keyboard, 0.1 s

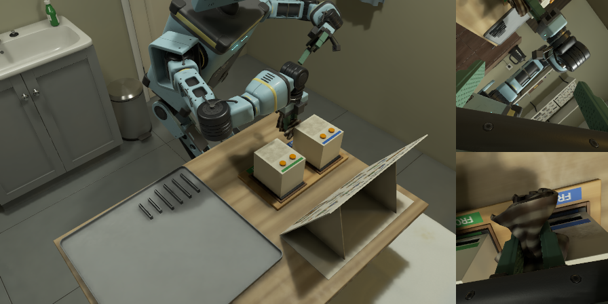R 183 910 1073, 1 100 0, 78 -1 63, 20. L 275 774 1322, -52 20 -83, 38 -81 -44, 110. Base. Camera 1029, -3 69 72, 100 4 0

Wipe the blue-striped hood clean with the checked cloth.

R> d13 f1 w10 x9
